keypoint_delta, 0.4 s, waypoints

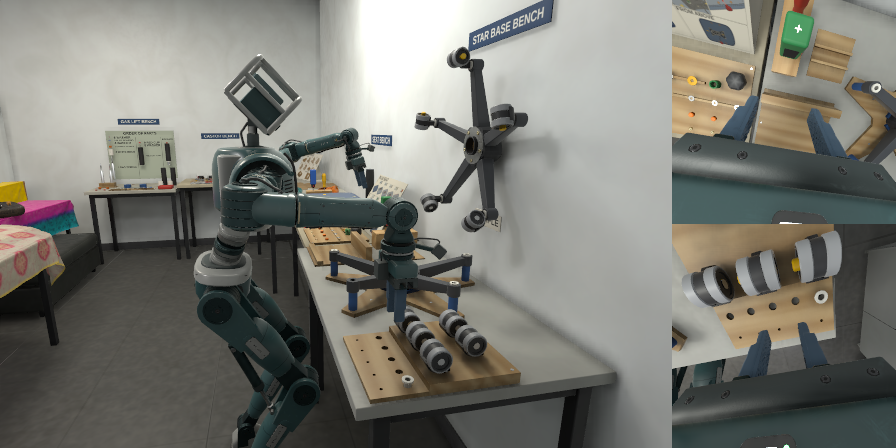R 124 370 767, 0 100 1, 19 1 -98, 36. L 111 225 1678, 27 96 6, 20 0 -98, 64. Base. Camera 500, 0 23 97, 100 0 0

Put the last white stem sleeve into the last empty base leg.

R517551435501501498502500498 L500500500
